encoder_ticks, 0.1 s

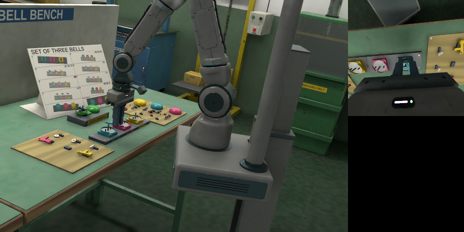R joints 15 15 8 137 -5 28 21, 390 -46 69, 0 0 -100, 42 91 0, 16. Torso joints 482. Base. Camera 225 1330 595, -2 -95 -32, -99 -3 15
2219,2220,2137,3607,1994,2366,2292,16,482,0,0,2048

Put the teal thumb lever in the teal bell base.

2220,2220,2137,3607,1995,2366,2291,9,482,0,0,2048
